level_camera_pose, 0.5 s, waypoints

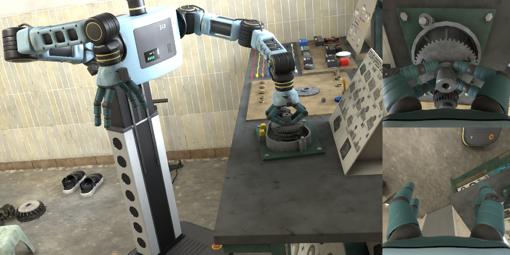R -242 363 1070, 0 100 0, 63 0 77, 112, tips 19 -66 131, 19 66 131, -19 66 131, -19 -66 131. L 236 602 1376, 0 100 0, -100 0 4, 21, tips 19 19 108, 19 -19 108, -19 -19 108, -19 19 108. Base. Camera 677, -6 37 93, 99 16 0
R439591517500600500563500577112t500500500i500500500m500500500r500500500 L559650594500600500400500504021t500500500i500500500m500500500r500500500 B500500500

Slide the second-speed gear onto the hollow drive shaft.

R439591518 L559650594500600500400500504026t500503500i500497500m500497500r500503500
